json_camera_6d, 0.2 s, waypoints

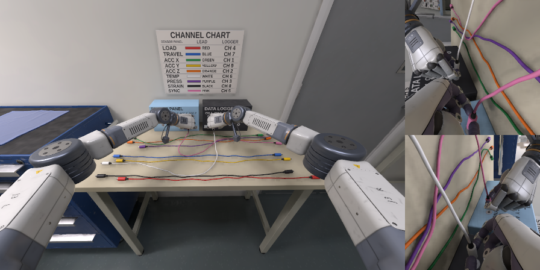R 61 -43 772, -1 16 99, -100 1 -2, 2, tips 18 35 106, 18 60 108, 6 45 63, -10 43 56, -22 41 51. L -78 -39 765, -2 15 99, -100 1 -2, 3, tips 18 -34 106, 18 -58 108, 6 -45 64, -10 -42 56, -22 -41 51. Base. Head 0 34. Camera 433, 0 -83 -55
{"right": {"position": [0.061, -0.043, 0.772], "rotation": [0.010, 0.988, -0.156, -1.000, 0.008, -0.016], "gripper": 0.002, "thumb": [0.018, 0.035, 0.106], "index": [0.018, 0.060, 0.108], "middle": [0.006, 0.045, 0.063], "ring": [-0.010, 0.043, 0.056], "little": [-0.022, 0.041, 0.051]}, "left": {"position": [-0.078, -0.039, 0.765], "rotation": [0.011, 0.989, -0.147, -1.000, 0.008, -0.017], "gripper": 0.003, "thumb": [0.018, -0.034, 0.106], "index": [0.018, -0.058, 0.108], "middle": [0.006, -0.045, 0.064], "ring": [-0.010, -0.042, 0.056], "little": [-0.022, -0.041, 0.051]}, "base": [0.000, 0.000, 0.000], "head": [0.000, 0.588]}

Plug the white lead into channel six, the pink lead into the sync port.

{"right": {"position": [0.062, -0.047, 0.779], "rotation": [0.016, 0.985, -0.171, -1.000, 0.012, -0.022], "gripper": 0.000, "thumb": [0.019, 0.039, 0.104], "index": [0.019, 0.056, 0.106], "middle": [0.006, 0.045, 0.063], "ring": [-0.010, 0.043, 0.056], "little": [-0.021, 0.042, 0.052]}, "left": {"position": [-0.078, -0.039, 0.766], "rotation": [0.011, 0.989, -0.147, -1.000, 0.009, -0.017], "gripper": 0.000, "thumb": [0.018, -0.036, 0.104], "index": [0.019, -0.054, 0.106], "middle": [0.006, -0.045, 0.064], "ring": [-0.011, -0.042, 0.057], "little": [-0.021, -0.041, 0.052]}, "base": [0.000, 0.000, 0.000], "head": [0.003, 0.590]}
